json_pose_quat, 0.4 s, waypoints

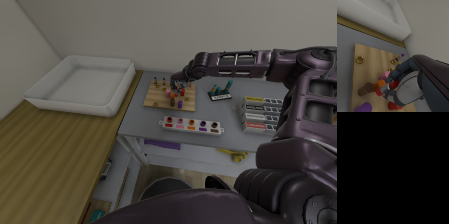R 522 -162 117, 1 0 -100, 87 48 0, 9, tips 13 27 104, 19 49 105, 5 48 105, -8 34 48, -18 34 44. Head -14 54. Camera 122 -21 527, 56 -14 -81, -25 -97 0
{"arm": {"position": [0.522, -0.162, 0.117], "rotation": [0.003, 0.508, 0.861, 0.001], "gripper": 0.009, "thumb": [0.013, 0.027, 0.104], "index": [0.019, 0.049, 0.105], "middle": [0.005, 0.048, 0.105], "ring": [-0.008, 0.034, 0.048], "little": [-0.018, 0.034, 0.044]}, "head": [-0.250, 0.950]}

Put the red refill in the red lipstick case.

{"arm": {"position": [0.440, -0.114, 0.099], "rotation": [0.000, 0.454, 0.891, 0.001], "gripper": 0.000, "thumb": [0.014, 0.040, 0.099], "index": [0.018, 0.042, 0.102], "middle": [0.005, 0.042, 0.102], "ring": [-0.008, 0.035, 0.047], "little": [-0.018, 0.035, 0.043]}}
